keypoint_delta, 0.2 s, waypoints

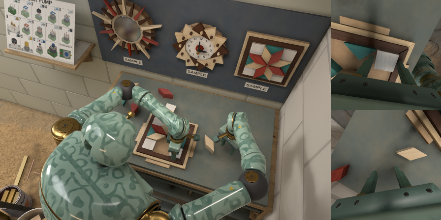R 293 1024 578, 0 100 0, -60 0 80, 47. L 59 1071 586, -1 100 0, -31 0 -95, 64. Base. Camera 1136, 1 79 61, 100 -1 0

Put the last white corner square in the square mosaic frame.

R500500500 L499483508 B500500500
